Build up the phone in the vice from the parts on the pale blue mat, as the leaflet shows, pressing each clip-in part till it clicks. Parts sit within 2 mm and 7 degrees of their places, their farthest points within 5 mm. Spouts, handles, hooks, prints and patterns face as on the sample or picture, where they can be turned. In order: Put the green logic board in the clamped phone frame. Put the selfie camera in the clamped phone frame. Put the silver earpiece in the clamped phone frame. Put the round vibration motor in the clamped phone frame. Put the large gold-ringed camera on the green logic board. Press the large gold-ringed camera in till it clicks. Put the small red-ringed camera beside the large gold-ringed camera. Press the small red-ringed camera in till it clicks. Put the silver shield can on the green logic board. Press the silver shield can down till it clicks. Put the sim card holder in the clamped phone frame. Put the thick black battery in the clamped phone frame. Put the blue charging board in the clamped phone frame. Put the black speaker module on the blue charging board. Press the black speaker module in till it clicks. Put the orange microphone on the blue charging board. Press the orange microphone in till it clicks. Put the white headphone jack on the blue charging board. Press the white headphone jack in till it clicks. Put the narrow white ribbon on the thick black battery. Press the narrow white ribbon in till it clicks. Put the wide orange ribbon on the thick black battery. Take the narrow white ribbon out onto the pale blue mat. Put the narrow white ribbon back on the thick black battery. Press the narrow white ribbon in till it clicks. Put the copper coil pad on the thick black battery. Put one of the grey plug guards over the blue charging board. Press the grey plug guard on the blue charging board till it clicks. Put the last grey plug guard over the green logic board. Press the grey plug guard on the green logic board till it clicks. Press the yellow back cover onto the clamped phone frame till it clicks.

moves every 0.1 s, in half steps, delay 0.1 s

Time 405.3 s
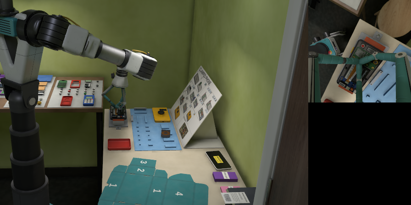C522 R459703713485599496599515507000t500494667i505503667m495502666e494613632

R499434496
R497430495m504498499
R496442497
R496464499
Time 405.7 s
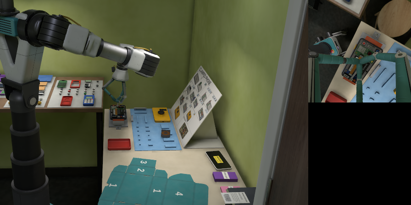C522 R459692713484599496598516507000t500494667i505503668m495502667e496608631

hold
hold
hold
hold
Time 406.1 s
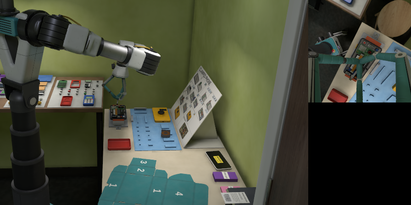C522 R459690713484599496598516507000t500494667i505503668m495502667e496607631

R501498494
R504500488
R511502477500502498500
R519502470501504496500
